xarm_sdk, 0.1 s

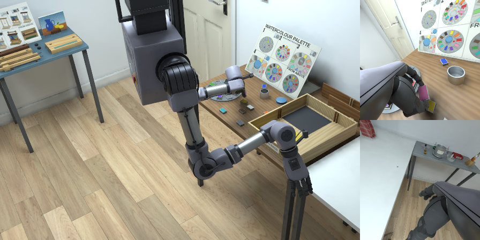R 439 -401 129, 25 23 -94, -1 -97 -24, 96, tips 15 -12 123, 26 105 124, 5 106 125, -16 106 122, -40 102 103. L 508 325 59, 26 -7 -96, -23 -97 1, 19, tips 15 -22 124, 22 -68 125, 5 -45 64, -12 -42 57, -28 -39 52. Base. Camera -222 -1359 1307, 17 77 -61, 96 -28 -8
right.set_servo_cartesian([439.1, -400.8, 128.5, -165.6, -13.9, -4.4])
right.set_gripper_position(850)
right.move_thumb(15.1, -12.1, 123.1)
right.move_index(25.9, 105.5, 124.4)
right.move_middle(5.0, 106.4, 125.3)
right.move_ring(-16.1, 106.3, 121.7)
right.move_little(-39.7, 102.1, 103.2)
left.set_servo_cartesian([508.4, 324.9, 59.1, 179.3, -15.7, -12.8])
left.set_gripper_position(171)
left.move_thumb(14.6, -21.9, 123.9)
left.move_index(22.3, -67.9, 125.4)
left.move_middle(5.0, -44.5, 64.2)
left.move_ring(-11.7, -42.1, 57.3)
left.move_little(-27.5, -39.2, 52.3)
base.move(0.0, 0.0, 0.0)

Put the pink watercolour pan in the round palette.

right.move_thumb(15.0, -12.0, 123.1)
right.move_index(25.9, 105.4, 124.4)
right.move_middle(5.0, 106.3, 125.3)
right.move_ring(-16.1, 106.2, 121.8)
right.move_little(-39.7, 102.0, 103.2)
left.set_servo_cartesian([479.0, 351.0, 53.6, 179.4, -15.3, -3.0])
left.set_gripper_position(37)
left.move_thumb(15.8, -28.6, 123.0)
left.move_index(21.4, -60.2, 123.5)
left.move_middle(5.0, -44.1, 64.5)
left.move_ring(-11.5, -41.4, 58.1)
left.move_little(-27.2, -38.9, 52.5)
